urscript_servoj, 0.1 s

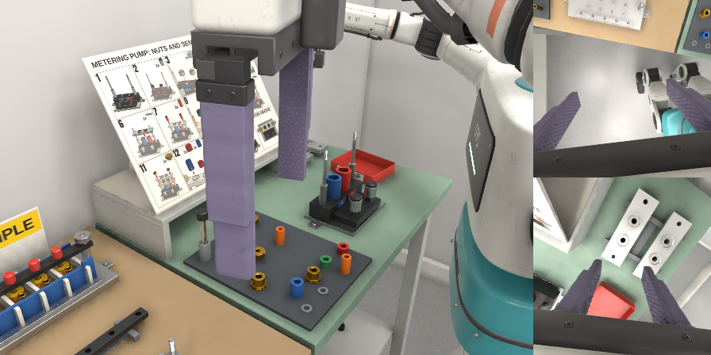R joints 106 64 -97 70 -85 100 3, 493 -498 137, -1 1 -100, 5 -100 -1, 60. L joints 162 55 -121 97 -47 115 -139, 330 320 366, 0 0 -100, 0 -100 0, 128. Torso joints 330. Base. Camera 240 609 549, 27 -84 -47, -95 -31 0
servoj([1.8577, 1.1151, -1.7002, 1.2229, -1.4903, 1.7399, 0.0550]) # right
rq_move(136) # right
servoj([2.8275, 0.9527, -2.1199, 1.7002, -0.8284, 2.0076, -2.4244]) # left
rq_move(0) # left
set_torso([0.330])
set_base([0.000, 0.000, 0.0000])

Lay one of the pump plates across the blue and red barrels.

servoj([1.8221, 1.0877, -1.7053, 1.0846, -1.5067, 1.7035, 0.1003]) # right
servoj([2.8266, 0.9523, -2.1202, 1.6992, -0.8286, 2.0077, -2.4252]) # left
set_base([0.000, 0.000, -0.0002])
